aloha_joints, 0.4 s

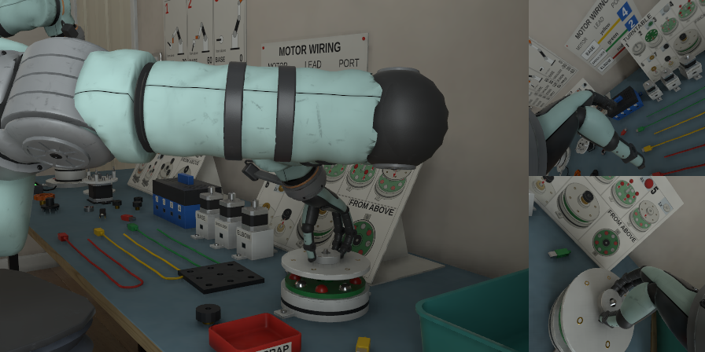R joints 72 74 -67 124 74 -95 118, 512 -247 85, 0 0 -100, 96 -29 0, 36, tips 13 13 105, 19 61 105, 4 61 105. L joints 84 95 -43 122 116 -98 82, 479 291 308, -1 0 -100, -100 0 1, 81, tips 13 10 103, 18 -89 104, 3 -90 105. Torso joints 183. Base. Camera -202 -724 339, 76 64 -16, 64 -76 0
[1.474, 1.659, -0.752, 2.127, 2.027, -1.709, 1.429, 1.00, 0.013, 0.010, 0.103, 0.018, -0.089, 0.104, 0.003, -0.090, 0.105, 1.255, 1.296, -1.168, 2.165, 1.288, -1.651, 2.068, 0.44, 0.013, 0.013, 0.105, 0.019, 0.061, 0.105, 0.004, 0.061, 0.105, 0.183, 0.000, 0.000, 0.000]

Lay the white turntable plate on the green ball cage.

[1.475, 1.658, -0.753, 2.126, 2.027, -1.710, 1.430, 1.00, 0.013, 0.010, 0.103, 0.018, -0.089, 0.104, 0.003, -0.090, 0.105, 1.233, 1.285, -1.175, 2.155, 1.252, -1.637, 2.068, 0.26, 0.015, 0.044, 0.096, 0.018, 0.046, 0.102, 0.004, 0.046, 0.099, 0.183, 0.000, 0.000, 0.000]
